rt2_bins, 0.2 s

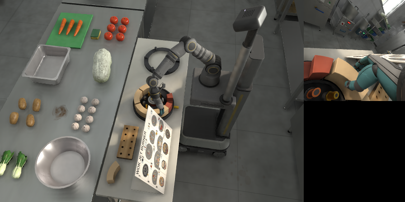R 365 334 92, 1 0 -100, -51 86 0, 32, tips 12 16 104, 17 60 105, 3 60 105. Base. Camera 252 1232 1560, 10 -55 -83, -99 -16 -1

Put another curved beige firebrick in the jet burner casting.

0 128 128 124 128 128 128 203 128 128 128 128 128 128 128 128 128 128 128 128
